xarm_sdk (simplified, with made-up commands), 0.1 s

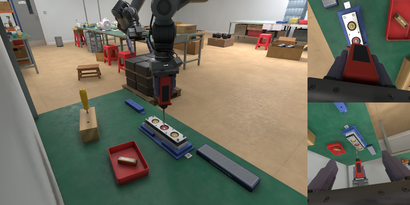R 301 52 313, 12 64 -76, -98 18 0, 94. L 406 390 235, 0 0 -100, 94 -35 0, 46. Base. Camera 769 883 515, -48 -74 -47, -83 55 -2
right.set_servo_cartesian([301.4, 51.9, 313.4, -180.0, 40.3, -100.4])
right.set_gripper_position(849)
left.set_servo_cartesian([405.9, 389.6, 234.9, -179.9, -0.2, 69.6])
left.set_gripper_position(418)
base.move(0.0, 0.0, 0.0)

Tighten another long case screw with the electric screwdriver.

right.set_servo_cartesian([301.7, 52.1, 313.0, -179.9, 40.3, -100.3])
left.set_servo_cartesian([401.1, 440.3, 233.9, -179.9, -0.2, 67.1])
left.set_gripper_position(331)
base.move(0.0, -0.1, 0.0)
